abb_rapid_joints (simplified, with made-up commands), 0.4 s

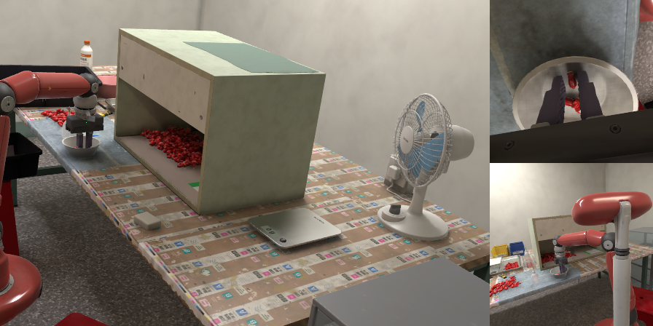R joints -24 4 4 95 0 82 113, 424 191 17, -1 0 -100, -100 -9 1, 17. Torso joints 195. Camera -223 -1542 734, 56 74 -36, 82 -56 12
MoveAbsJ [-24.2,3.8,3.6,94.8,-0.1,81.7,112.9], v10, fine, tool0;
g_MoveTo 16.7;
Set_torso [195.0];

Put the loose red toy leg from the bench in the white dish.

MoveAbsJ [-24.2,3.8,3.6,93.9,-0.1,82.5,113.0], v10, fine, tool0;
